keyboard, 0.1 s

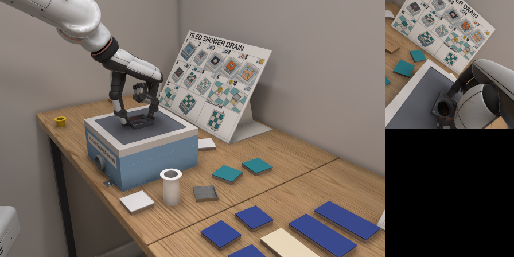R -138 361 882, 1 100 1, 82 -1 57, 32, tips 21 30 176, 21 103 178, 9 64 89, -14 61 79, -31 59 72. Base. Camera 492, 0 41 91, 100 -1 0

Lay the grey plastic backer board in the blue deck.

> f2 x15
